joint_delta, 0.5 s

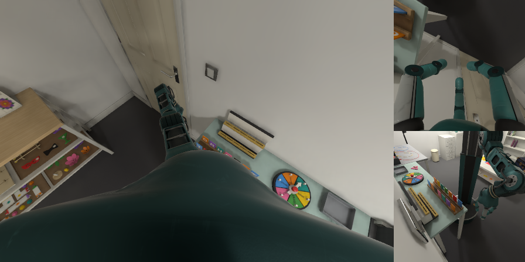R joints -25 49 34 -21 -111 -31, 555 177 980, 12 4 -99, 57 82 10, 43, tips 0 -37 153, 23 13 153, -23 13 153. Torso joints 842. Base. Camera 94 6 1717, 46 4 -89, 9 -100 0

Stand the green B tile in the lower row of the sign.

R589324820359491192470t500516498i490494497m510494497 B500500500
